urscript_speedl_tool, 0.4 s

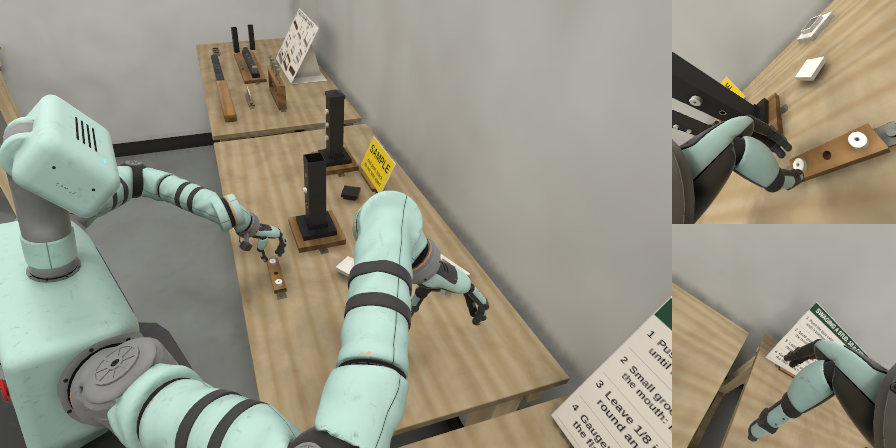R 163 517 447, 0 100 0, 100 0 -2, 81, tips 13 -10 103, 18 89 104, 3 90 105. L -164 805 894, 0 100 0, -80 0 -60, 27, tips 13 -20 104, 18 -59 105, 3 -59 105. Base. Camera 850, 0 61 79, 100 -1 0

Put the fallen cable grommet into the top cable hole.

speedl(in_tool([0.000, 0.000, 0.000, 0.00, 0.00, 0.00]), a=5) # right
rq_move(0) # right
set_thumb([0.000, 0.000, 0.000]) # right
set_index([0.000, 0.000, 0.000]) # right
set_middle([0.000, 0.000, 0.000]) # right
speedl(in_tool([0.001, -0.002, 0.046, 0.00, 0.00, 0.00]), a=5) # left
rq_move(169) # left
set_thumb([0.000, 0.000, 0.000]) # left
set_index([0.000, 0.000, 0.000]) # left
set_middle([0.000, 0.000, 0.000]) # left
set_base([0.000, 0.000, 0.000])
